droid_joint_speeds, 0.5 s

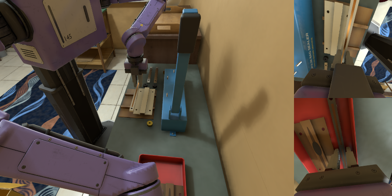R joints 94 48 51 74 -58 -66 -68, 559 -373 17, 0 0 -100, -96 -28 0, 23. L joints 96 31 64 125 -76 -81 45, 333 61 85, 0 0 -100, -96 -29 0, 15. Torso joints 772. Base. Camera 624 -451 524, -32 67 -67, 91 40 -4

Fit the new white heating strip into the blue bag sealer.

[0.30, 0.14, -0.02, 0.25, 0.05, -0.25, 0.16, 0.76, 0.11, 0.23, 0.12, -0.42, 0.38, -0.17, -0.65, 1.00, -0.001, 0.000, 0.000, 0.000]
